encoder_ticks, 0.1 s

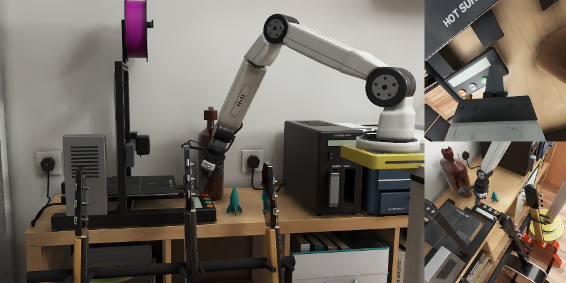R joints 47 58 93 45 12 115, 497 -376 76, 34 -15 -93, -42 -91 0, 0. Camera 647 877 406, -14 -98 -15, -99 14 0
2583,2704,3112,2555,2183,3362,0

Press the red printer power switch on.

2583,2712,3106,2564,2181,3353,0
